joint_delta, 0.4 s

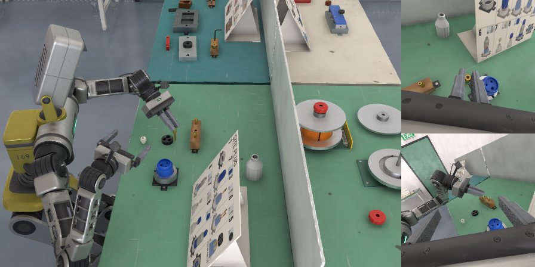R joints 21 54 35 133 -63 72 4, 326 -220 265, 50 86 -11, 84 -51 -18, 110. L joints 79 20 -52 111 -119 83 32, 468 -48 173, 52 -59 -62, -75 -66 0, 12. Torso joints 241. Base. Camera 442 -1343 1214, 7 76 -64, 99 -11 -2

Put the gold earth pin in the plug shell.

L523386434521421535629488 B500500500
